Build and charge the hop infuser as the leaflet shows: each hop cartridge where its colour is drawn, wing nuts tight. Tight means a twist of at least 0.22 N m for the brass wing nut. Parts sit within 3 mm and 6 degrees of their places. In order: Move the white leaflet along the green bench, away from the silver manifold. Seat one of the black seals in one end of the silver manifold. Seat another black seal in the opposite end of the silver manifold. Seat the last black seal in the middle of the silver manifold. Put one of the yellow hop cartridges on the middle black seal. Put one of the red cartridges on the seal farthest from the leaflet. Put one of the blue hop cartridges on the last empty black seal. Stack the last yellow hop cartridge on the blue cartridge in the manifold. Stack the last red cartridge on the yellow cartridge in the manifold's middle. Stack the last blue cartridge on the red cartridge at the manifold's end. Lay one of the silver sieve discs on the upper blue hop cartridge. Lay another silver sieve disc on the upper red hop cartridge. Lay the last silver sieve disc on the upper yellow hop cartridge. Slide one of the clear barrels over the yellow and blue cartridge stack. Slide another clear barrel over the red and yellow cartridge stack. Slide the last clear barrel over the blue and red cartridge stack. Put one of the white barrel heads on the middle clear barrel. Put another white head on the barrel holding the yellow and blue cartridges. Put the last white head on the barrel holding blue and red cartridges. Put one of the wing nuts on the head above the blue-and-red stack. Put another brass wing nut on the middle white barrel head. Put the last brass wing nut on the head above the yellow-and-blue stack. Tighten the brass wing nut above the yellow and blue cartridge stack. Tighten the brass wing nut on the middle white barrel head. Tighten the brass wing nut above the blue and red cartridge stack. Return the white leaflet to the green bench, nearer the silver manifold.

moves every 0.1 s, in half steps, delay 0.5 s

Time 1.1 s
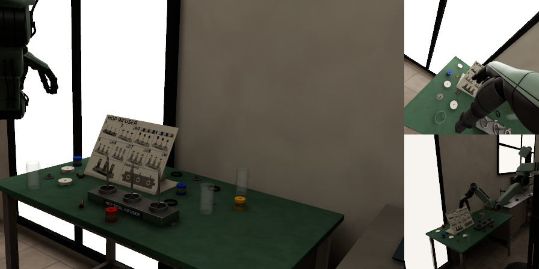C513 R335558682500600500559500581115t519487648i527625649m505626650r484626645e347557595

hold
B500500503
B500500511
B500500523
B500500534
R496500500 B500500543
B500500550
R497500498 B500500555
B500500559
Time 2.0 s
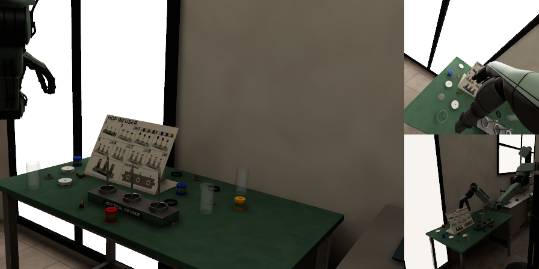C513 R331559681500600500557500582115t519487648i527625649m505626650r484626645e346557595

B500500561
B500500560
B500500558
B500500553
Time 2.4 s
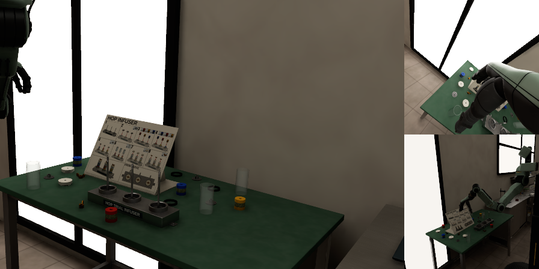C513 R303559672500600500544500590115t519487648i527625649m505626650r484626645e331557590

B500500546
B500500537
R503498502 B500500527
B500500517
